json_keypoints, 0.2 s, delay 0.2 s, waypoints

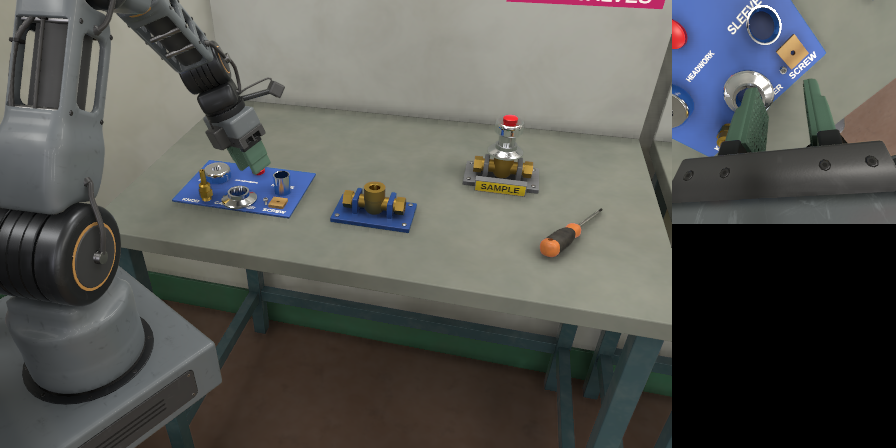R 479 167 917, 23 -23 -94, -7 -97 22, 36. Base. Camera -95 -588 1430, 59 57 -57, 68 -73 -2
{"arm": {"points": [451.4, 195.3, 1030.2, 481.1, 194.3, 910.6, 477.1, 140.3, 923.0]}, "base": [0.0, 0.0, 0.000]}

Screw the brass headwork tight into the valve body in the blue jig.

{"arm": {"points": [435.8, 226.9, 1033.5, 445.0, 242.4, 911.7, 453.1, 187.8, 918.0]}, "base": [0.1, 0.0, 0.000]}
